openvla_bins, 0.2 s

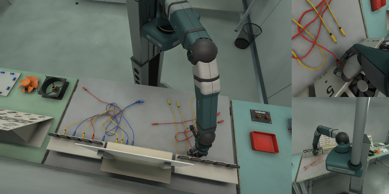R 250 330 836, -52 63 57, 85 34 41, 0, tips 21 35 107, 19 57 108, 7 45 63. Base. Camera 943, -1 -44 -90

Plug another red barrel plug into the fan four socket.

128 126 129 128 128 128 0 128 128 128 128 128 128 128 128 128 128 128 128
